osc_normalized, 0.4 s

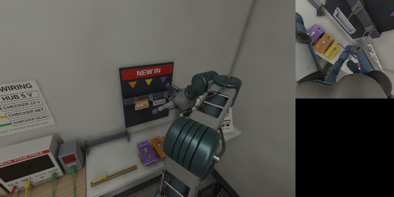R 603 25 350, 59 22 -78, 40 -91 4, 128, tips 0 -126 136, 16 0 161, 0 21 125, 4 0 147. Base. Camera 30 164 728, 87 1 -50, 1 -100 0

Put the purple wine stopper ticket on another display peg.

[0.292, -0.130, 0.226, -0.064, 0.028, -0.011, -0.59, 0.000, 0.000, 0.000, 0.000, 0.000, 0.000, 0.000, 0.000, 0.000, 0.000, 0.000, 0.000, 0.000, 0.000, 0.000]
